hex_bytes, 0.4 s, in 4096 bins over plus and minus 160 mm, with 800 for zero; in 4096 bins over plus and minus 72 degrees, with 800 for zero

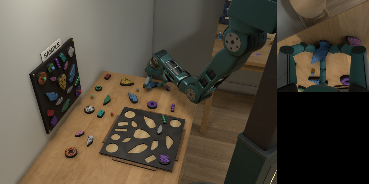R 79 902 1229, -2 100 5, 34 6 -94, 43, tips 0 -32 139, 24 14 136, -25 15 136. Base. Camera 906, 0 61 79, 100 0 0

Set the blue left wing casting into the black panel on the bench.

7E08266D88008007F9D2080080A7E57EB7EE7FF80E7E87FB800800800
